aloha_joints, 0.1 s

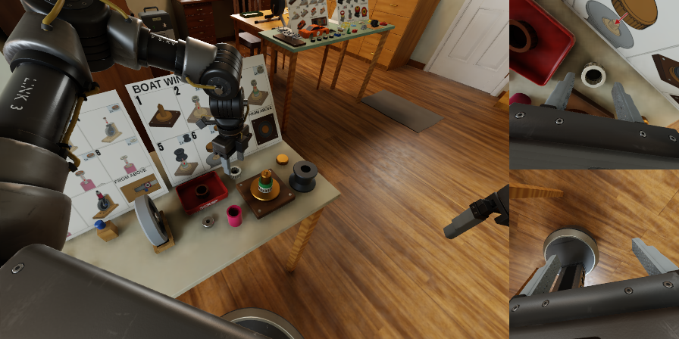R joints 127 52 -107 134 -84 25 170, 392 -324 939, 0 0 -100, 0 -100 0, 110. L joints 113 26 -121 105 -65 15 62, 521 219 831, 0 0 -100, 97 -24 0, 58. Torso joints 595. Base. Head 18 48. Camera 125 24 1289, 64 21 -74, 31 -95 0
[1.971, 0.462, -2.117, 1.832, -1.136, 0.256, 1.084, 0.53, 2.218, 0.903, -1.869, 2.334, -1.460, 0.435, 2.967, 1.00, 0.595, 0.000, 0.000, 0.000, 0.314, 0.838]

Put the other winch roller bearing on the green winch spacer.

[1.931, 0.463, -2.125, 1.828, -1.119, 0.218, 1.081, 0.53, 2.218, 0.901, -1.869, 2.332, -1.460, 0.435, 2.966, 1.00, 0.595, 0.000, 0.000, 0.000, 0.312, 0.838]
